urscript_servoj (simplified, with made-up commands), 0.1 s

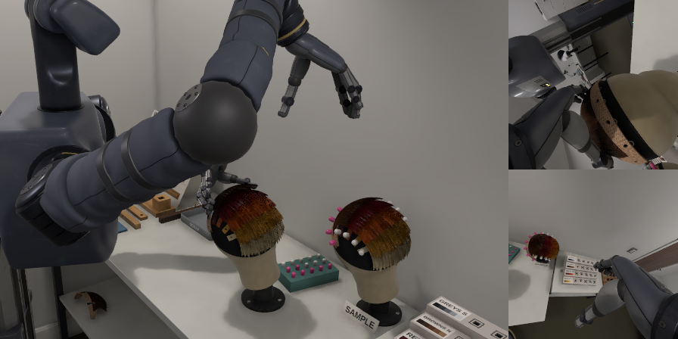R joints 130 40 -84 100 94 -97 61, 487 -148 618, 0 0 -100, 100 0 0, 96, tips 15 -12 123, 21 106 124, 4 106 125, -13 107 122, -28 104 102. L joints 7 50 1 110 121 -91 -157, 409 215 296, 49 -81 -32, 87 44 21, 96, tips 15 24 116, 22 -120 116, 4 -117 119, -12 -112 119, -28 -108 100. Torso joints 756. Base. Camera 189 -1001 849, 20 91 -36, 98 -21 3
right: servoj([2.2713, 0.6935, -1.4681, 1.7426, 1.6368, -1.7003, 1.0568])
right: rq_move(0)
right: set_thumb([0.015, -0.012, 0.123])
right: set_index([0.021, 0.106, 0.124])
right: set_middle([0.004, 0.106, 0.125])
right: set_ring([-0.013, 0.107, 0.122])
right: set_little([-0.028, 0.104, 0.102])
left: servoj([0.1201, 0.8787, 0.0128, 1.9236, 2.1036, -1.5840, -2.7474])
left: rq_move(0)
left: set_thumb([0.015, 0.024, 0.116])
left: set_index([0.022, -0.120, 0.116])
left: set_middle([0.004, -0.117, 0.119])
left: set_ring([-0.012, -0.112, 0.119])
left: set_little([-0.028, -0.108, 0.100])
set_torso([0.756])
set_base([0.000, 0.000, 0.0000])

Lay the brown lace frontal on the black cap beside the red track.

right: servoj([2.2712, 0.6943, -1.4681, 1.7428, 1.6369, -1.7001, 1.0563])
left: servoj([0.1261, 0.8757, 0.0070, 1.9207, 2.1001, -1.5831, -2.7470])
left: set_thumb([0.013, 0.021, 0.117])
left: set_index([0.020, -0.105, 0.122])
left: set_middle([0.005, -0.112, 0.120])
left: set_ring([-0.013, -0.113, 0.119])
left: set_little([-0.028, -0.109, 0.098])
